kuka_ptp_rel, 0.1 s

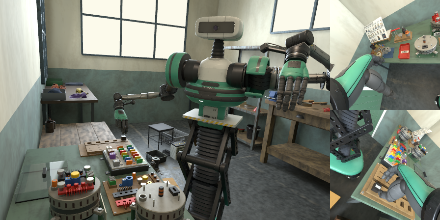R joints -50 26 61 94 94 -94 -105, 74 -536 85, 3 3 -100, 59 81 4, 35, tips 15 21 124, 24 72 126, 7 71 125, -10 40 66, -21 39 59. L joints 71 96 -42 130 88 -79 37, 379 330 439, 0 0 -100, -100 0 0, 96, tips 15 12 123, 21 -106 124, 4 -106 125, -13 -107 122, -28 -104 102. Torso joints 349. Base. Camera 1162 345 554, -86 -46 -22, -49 87 6

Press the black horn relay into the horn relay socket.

R: PTP_REL {A1 0.24, A2 -0.06, A3 -0.46, A4 -0.65, A5 -0.26, A6 0.31, A7 -0.61}
R: GRIP(35.2)
